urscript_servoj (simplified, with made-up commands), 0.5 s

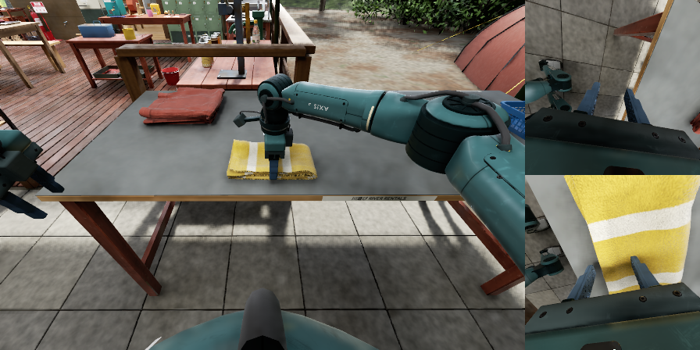R joints 92 7 -97 59 -87 84 -39, 573 -29 812, 5 0 -100, 100 0 5, 63. L joints 96 88 -82 120 -88 92 -59, 375 398 894, 18 -1 -98, 98 0 18, 44. Torso joints 257. Base. Head 0 42. Camera 113 0 1192, 74 0 -67, 0 -100 0
right: servoj([1.6070, 0.1291, -1.6881, 1.0313, -1.5234, 1.4638, -0.6740])
right: rq_move(108)
left: servoj([1.6676, 1.5441, -1.4365, 2.0872, -1.5382, 1.6107, -1.0283])
left: rq_move(153)
set_torso([0.257])
set_base([0.000, 0.000, 0.0000])
set_head([0.0002, 0.7330])

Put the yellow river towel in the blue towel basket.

right: servoj([1.5979, 0.1284, -1.6917, 1.0298, -1.5283, 1.4551, -0.6741])
